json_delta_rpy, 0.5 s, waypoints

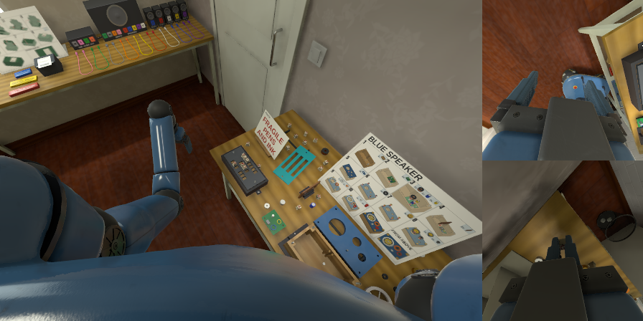R 212 -750 815, 0 -1 -100, -98 -18 0, 13. L 521 367 887, 0 0 -100, 0 -100 0, 94. Base. Camera 97 10 1586, 50 9 -86, 17 -98 0

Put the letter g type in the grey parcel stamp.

{"right": {"position": {"x": 8.4, "y": 180.1, "z": 53.1}, "rotation": {"roll": -1.2, "pitch": -3.8, "yaw": -15.8}, "grip": 0.12}, "left": {"position": {"x": 0.0, "y": 0.9, "z": -0.4}, "rotation": {"roll": -0.1, "pitch": 0.0, "yaw": 0.0}}}
